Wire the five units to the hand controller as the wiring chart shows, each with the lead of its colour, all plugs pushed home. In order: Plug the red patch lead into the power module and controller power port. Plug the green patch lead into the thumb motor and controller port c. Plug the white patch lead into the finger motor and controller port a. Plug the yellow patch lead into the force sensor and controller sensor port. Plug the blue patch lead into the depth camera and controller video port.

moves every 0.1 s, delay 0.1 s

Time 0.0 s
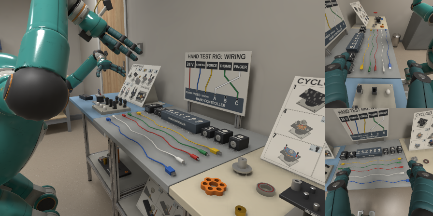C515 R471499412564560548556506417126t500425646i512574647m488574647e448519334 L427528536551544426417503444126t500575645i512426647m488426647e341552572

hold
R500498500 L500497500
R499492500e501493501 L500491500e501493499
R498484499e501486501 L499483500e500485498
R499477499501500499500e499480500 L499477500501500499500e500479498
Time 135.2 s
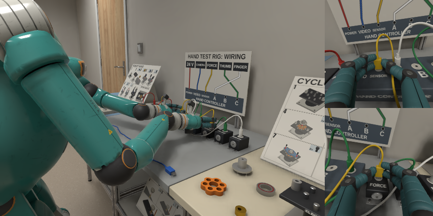C515 R551569450582518555558480421009t500487645i512512646m488514647e476561350 L523569491577513562560519422009t500512645i512487646m488485647e412546487

R499514499
R499516499498501502500e497501500
R498518499498503502500e495502503
R498519499498504502500
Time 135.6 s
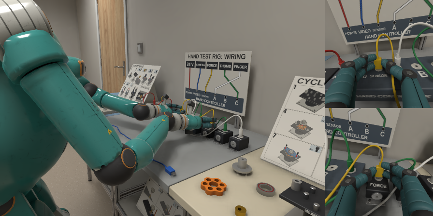C515 R551569450582518555557480421009t500487645i512512646m488514647e476561349 L523569491577513562560519422009t500512645i512487646m488485647e412546487

R498521499498505502500
R502501501500499500500 L502502501
hold
R502501501499499499500
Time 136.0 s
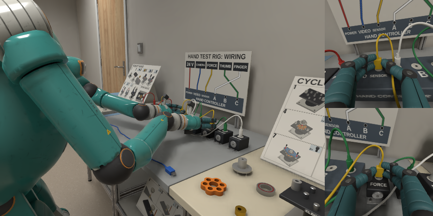C515 R551569450582518554557481420009t500487645i512513646m488515647e475561351 L523569491577513562560519422009t500512645i512487646m488485647e412546487

R501501501
L501501501500500500500
hold
R501501500500500500500
hold
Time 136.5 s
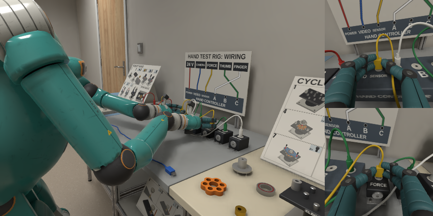C515 R551569450583518553556481419009t500487645i512513646m488515647e475561350 L523569491577513562560519422009t500512645i512487646m488485647e412546487

hold
R501501501
R500500500500500500500
L501502501
hold
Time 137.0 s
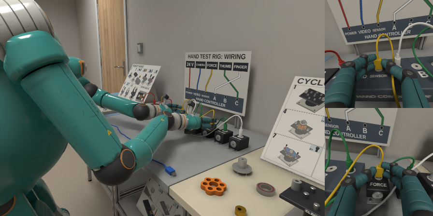C515 R551569450583519553556483419009t500487645i512512646m488514647e475561350 L523569491577513562560519422009t500512645i512487646m488485647e412546487

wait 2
Rt500521489i500484493m500481491
Rt500510495i500493497m500490495
Rt500497499i500503500m500501498
Rt500493500i500507501m500505499
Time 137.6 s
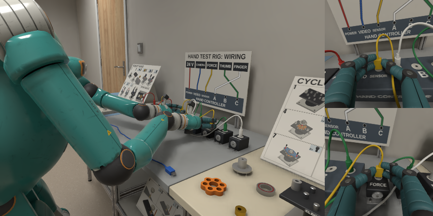C515 R551569450583519553556483419010t500486645i512512645m488514647e475561350 L523569491577513562560519422009t500512645i512487646m488485647e412546487

Rt500493501i500508502m500506500
Rt500494500i500507501m500505500
Rt500498500i500503500m500502500
hold
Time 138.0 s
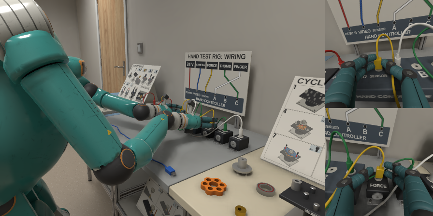C515 R551569450583518553556482419023t500479645i512520647m488520646e475561350 L523569491577513562560519422009t500512645i512487646m488485647e412546487

R501503500498499502500i500499500
R502502501495498505500
R504500500494498508500
R504499500495499510500
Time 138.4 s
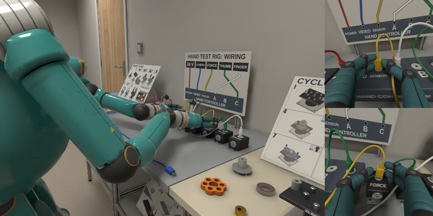C515 R552569450580525554558482421023t500479645i512520647m488520646e477560350 L523569491577513562560519422009t500512645i512487646m488485647e412546487

R503499500496499509500
R501499500
hold
hold
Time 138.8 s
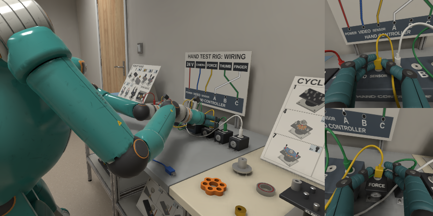C515 R552569450577535553561484422023t500479645i512519647m488520646e483556349 L523569491577513562560519422009t500512645i512487646m488485647e412546487

hold
R501500500t500504500i500495500m500496500
hold
R501501499t500504500i500495500m500496500
Rt500504500i500495500m500496500
Rt500499500i500495500m500496500
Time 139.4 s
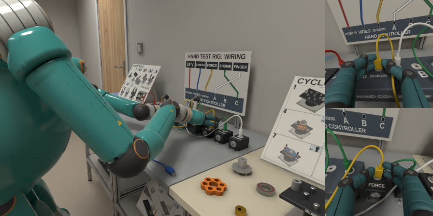C515 R553569450577535553561484422016t500482645i512515647m488517646e483556349 L523569491577513562560519422009t500512645i512487646m488485647e412546487

Ri500500499m500496500
Rt500499500i500501499m500496500
Rm500495500
Rt500504499i500497499m500498499
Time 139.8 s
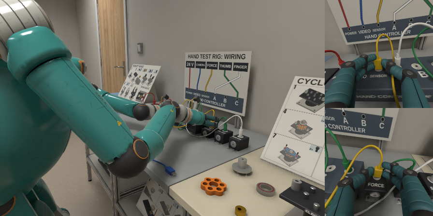C515 R553569450577535553561484422015t500481646i512515646m488513647e483556349 L523569491577513562560519422009t500512645i512487646m488485647e412546487

Rt500510496i500492497m500494497
Rt500516493i500487496m500490495
Rt500516493i500488496m500488495
hold
Ri500491497m500488495
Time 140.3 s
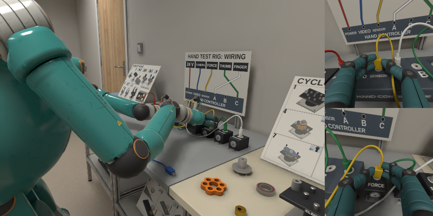C515 R553569450577535553561484422010t500484645i512511645m488512646e483556349 L523569491577513562560519422009t500512645i512487646m488485647e412546487

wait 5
R500502501
R500503501500499500500t500517492i500489495m500485493
R500505500500497500500t500519491i500487494m500483492
R500507500500496501500t500522489i500484493m500482492
R500508500500497501500
R500510500499498501500
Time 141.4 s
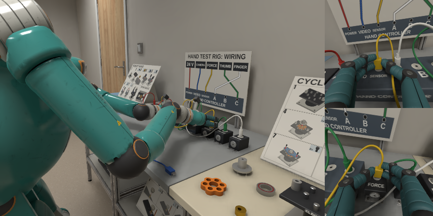C515 R553569450576534556563484424009t500485644i512510645m488512646e483556348 L523569491577513562560519422009t500512645i512487646m488485647e412546487

R500511500
R500513500499501502500
R499514500499503502500
R499516500499504502500
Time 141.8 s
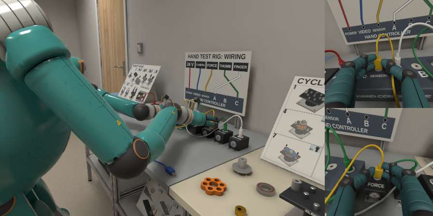C515 R553570450575534557564483425009t500485644i512511645m488512646e483556348 L523569491577513562560519422009t500513645i512487646m488485647e412546487

R499517500499504502500
R499518500499504502500e495505506
R500520500499504503500
R500520500498504503500
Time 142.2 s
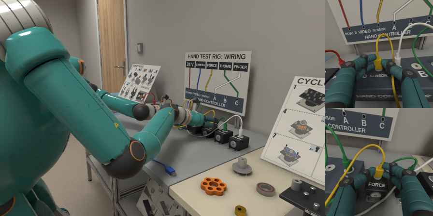C515 R553570450579532553559483421009t500486644i512512646m488513646e481557350 L523569491577513562560519422009t500512645i512487646m488485647e412546487

R502502501500499500500
hold
R502502501
hold
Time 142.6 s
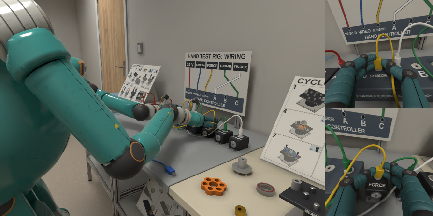C515 R553570450579532552559484421009t500487643i512512646m488514646e481558350 L523569491577513562560519422009t500512645i512487646m488485647e412546487

hold
hold
L501501500500500500500
hold
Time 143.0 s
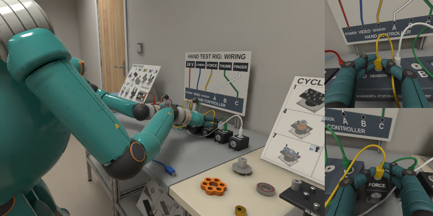C515 R553570450579532552559484421009t500487643i512512646m488514646e481558350 L523569491577513562560519422009t500512645i512487646m488485647e412546487

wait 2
Rt500519491m500481492 L501501501
R501502500t500514494i500488495m500486494 Lt500484492i500513495m500515494
R497501498t500502499i500499499m500497498 L497500498t500497498i500502499m500504498
R493499495t500494501i500507500m500506500 L493499494t500507501i500494501m500496500
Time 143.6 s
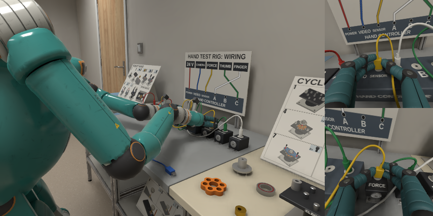C515 R552570450579532552559484421009t500486644i512512646m488514646e481558350 L523569491577513562560519422009t500513645i512487646m488485647e412546487

R488496492t500492502i500509501m500507501 L488497490t500509501i500492501m500494500
R485492489t500492502i500509501m500507501 L484496488499501500500t500509501i500491501m500494500
R486489488499498502500t500496501i500505501m500504500 L482494491498505497500t500505500i500495500m500496500
R487489487498496503500i500501500m500501500e508493479 L481492495497511494500t500501500i500499500m500499500
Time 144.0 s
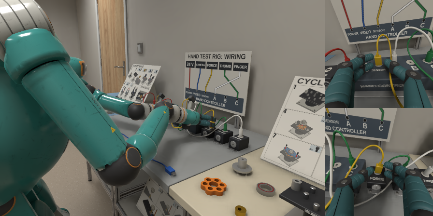C515 R547567446578533553560484421025t500478646i512520647m488520647e479559346 L518567486578513561558518421025t500522646i512480647m488480647e409548488

R486488483496492506500 L475492497496517493500e463496536
R483488478494487508500 L468491498497522493500
R481486472492483510500 L460490499500527495500
R479487468489480512500 L454490501502531498500
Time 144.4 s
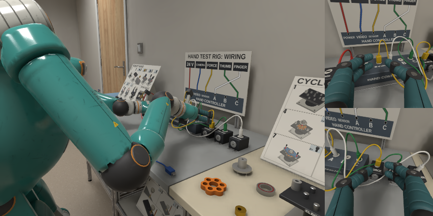C515 R540562438566544561572485432025t500478646i512521647m488521647e485553334 L506562485593507536536509407025t500522646i512479647m488479647e393546502

R479489467488479512500 L453492502505532504500
R481491467487479511500 L454494503508530508500
R483493468486479509500e518438466 L456495505510528512500
R484494469486480508500e514440473 L457496506512527516500
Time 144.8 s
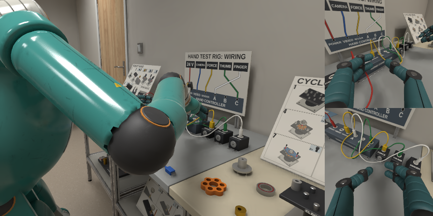C515 R530558424538565566591487460025t500478646i512521646m488521647e495531314 L486559485599513493491518402025t500522646i512480647m488479647e368529521

R484495470486480507500 L458496506513525519500
R485498471486480506500 L460498506512522520500
R489498477488483504500 L467497506510516518500
R491500482490487503500 L474499505509511515500
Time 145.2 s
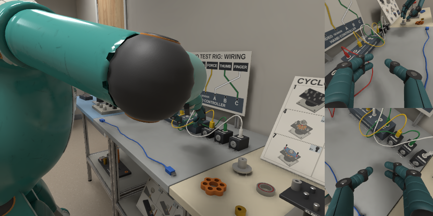C515 R523557411513580558599491490025t500478646i512521646m488521647e499509304 L467558487584543466453526416025t500522646i512480647m488479647e357500529

R492500484491489502500 L478500505508509514500
R492500484491489502500 L479500504508509514500
R492500485491489501500 L480500504508507513500
R492501486492489500500 L480501505508506513500e512461493
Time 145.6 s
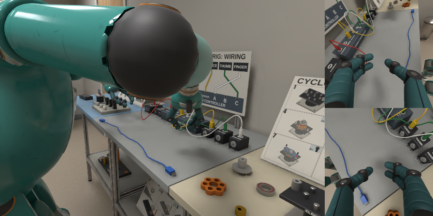C515 R519557403502588548599493509025t500478646i512521646m488521647e500503303 L457558488568563462437524426025t500522646i512480647m488479647e360477529

R492502486492490500500 L481501504508505513500e512466492
R492503485491489500500 L480502503509505513500e516464490
R491504482489487499500 L475504503511505516500e521462487
R489506479487484498500 L470505505513505519500e515469488
